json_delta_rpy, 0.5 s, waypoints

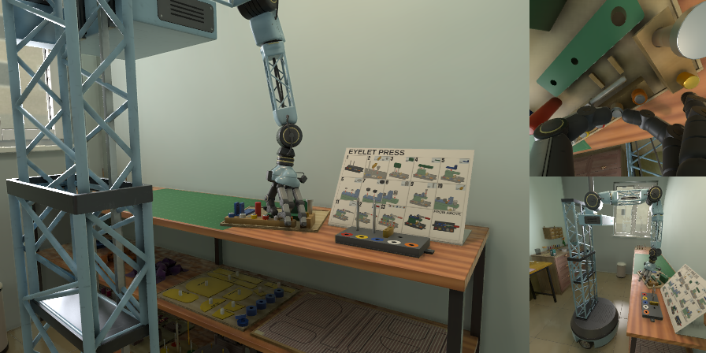R 581 44 40, -17 6 -98, -34 -94 0, 14, tips 0 -21 158, 30 109 169, 0 17 161, -30 108 170. Base. Camera -396 -732 332, 76 64 -12, 65 -76 -1

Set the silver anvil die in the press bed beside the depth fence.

{"arm": {"position": {"x": 0.5, "y": -4.1, "z": 50.8}, "rotation": {"roll": 0.0, "pitch": -0.1, "yaw": -0.5}, "grip": 0.00, "thumb": {"thumb_x": 0.0, "thumb_y": 5.6, "thumb_z": -3.4}, "index": {"index_x": 0.0, "index_y": -11.4, "index_z": 6.7}, "middle": {"middle_x": 0.0, "middle_y": -11.2, "middle_z": -5.2}, "ring": {"ring_x": 0.0, "ring_y": -9.5, "ring_z": 5.2}}}
